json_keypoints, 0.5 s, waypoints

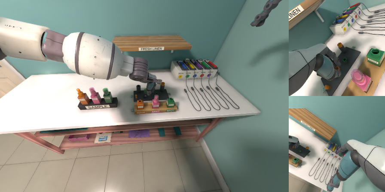R 556 -464 463, 0 0 -100, 100 0 0, 119, tips 21 -14 152, 30 130 154, 6 130 155. L 701 -92 78, 1 0 -100, -89 46 0, 12, tips 21 -41 154, 34 -73 154, 9 -73 154. Base. Head -5 45. Camera 228 -9 518, 70 -7 -71, -10 -100 0
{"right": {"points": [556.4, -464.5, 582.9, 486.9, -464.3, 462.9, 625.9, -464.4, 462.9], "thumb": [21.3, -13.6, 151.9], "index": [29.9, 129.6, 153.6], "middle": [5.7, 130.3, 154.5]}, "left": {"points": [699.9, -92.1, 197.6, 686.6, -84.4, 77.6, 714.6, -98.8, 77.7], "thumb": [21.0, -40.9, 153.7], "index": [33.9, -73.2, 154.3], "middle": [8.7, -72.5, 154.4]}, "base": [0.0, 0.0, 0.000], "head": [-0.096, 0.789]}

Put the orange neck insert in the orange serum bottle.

{"right": {"points": [556.3, -463.5, 583.4, 486.7, -463.6, 463.4, 625.7, -463.6, 463.3]}, "left": {"points": [626.3, -29.7, 240.5, 620.7, -21.5, 120.5, 631.8, -38.2, 120.5], "thumb": [21.1, -43.4, 153.3], "index": [33.6, -72.1, 154.0], "middle": [8.6, -71.2, 153.8]}, "base": [-0.1, 0.1, 0.000]}
